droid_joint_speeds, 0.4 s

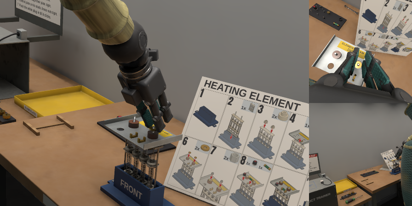R joints 157 38 5 118 116 17 17, 741 -348 227, 53 20 -83, 35 -94 0, 19. Torso joints 594. Camera 169 -1254 646, 49 80 -34, 86 -50 9

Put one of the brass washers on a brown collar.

[-0.02, -0.07, -0.04, 0.01, -0.03, -0.07, 0.07, 0.74, 0.000]
